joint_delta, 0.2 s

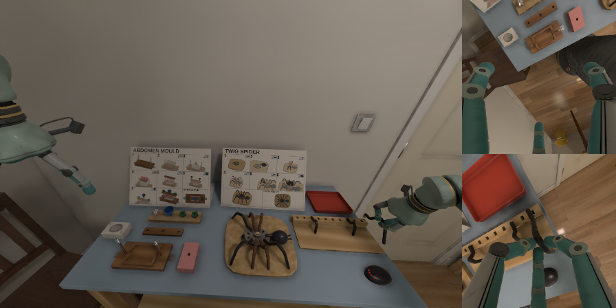R joints 98 77 -109 85 -110 72 -40, 499 -568 121, 31 -1 -95, -84 -47 -27, 11, tips 0 -14 146, 15 9 147, -9 3 146. L joints 147 66 -118 106 -116 139 -105, 368 398 396, 0 0 -100, 0 -100 0, 142, tips 0 82 147, 71 -41 147, -71 -41 147. Torso joints 371. Base. Camera 115 0 631, 87 1 -50, 1 -100 0

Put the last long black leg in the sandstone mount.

R537504511505483560477489t500501499i495497498m503501499 L500499500499500500500500
